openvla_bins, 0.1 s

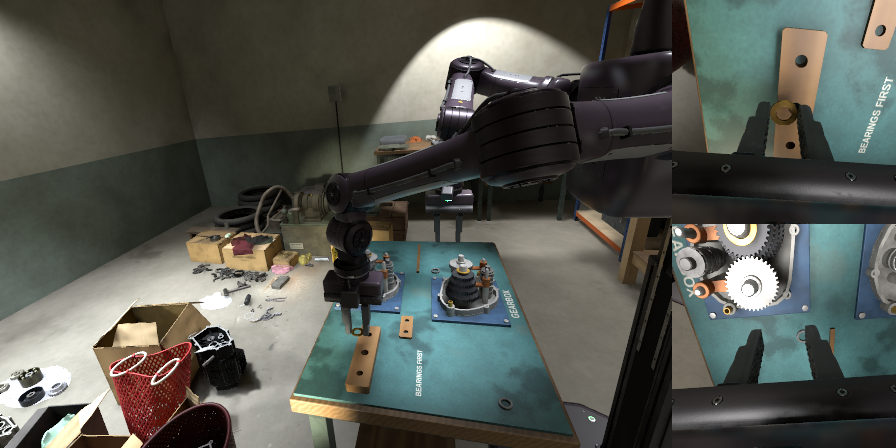R 291 34 864, 10 93 35, -96 1 27, 39. L 44 212 679, 9 93 35, 96 1 -27, 25. Base. Camera 508, -10 -93 -35

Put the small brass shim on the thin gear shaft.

127 121 146 128 128 128 90 142 118 135 128 128 128 40 128 128 128
